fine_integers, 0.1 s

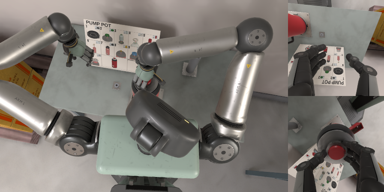R 356 17 337, -1 1 -100, -78 63 1, 50, tips 0 -32 144, 23 26 146, 0 35 146, -23 27 146. L 448 326 334, 2 -1 -100, 14 99 -1, 54, tips 0 37 145, 23 -35 147, 0 -35 147, -23 -35 147. Base. Camera 0 15 1225, 30 1 -95, 5 -100 0
35560,1744,33748,13507,-28283,-197,4980,0,-3235,14428,2303,2635,14613,0,3515,14626,-2303,2683,14604,44825,32590,33390,2126,31151,-127,5389,0,3653,14475,2303,-3484,14666,0,-3507,14697,-2303,-3514,14687,0,0,0

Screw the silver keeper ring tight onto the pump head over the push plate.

35410,1663,33604,7088,-30629,-154,3491,0,207,13079,2303,898,14133,0,1517,14234,-2303,899,14069,44823,32586,33371,2127,31153,-121,5386,0,3725,14479,2303,-3501,14640,0,-3542,14696,-2303,-3585,14663,-7,1,-1
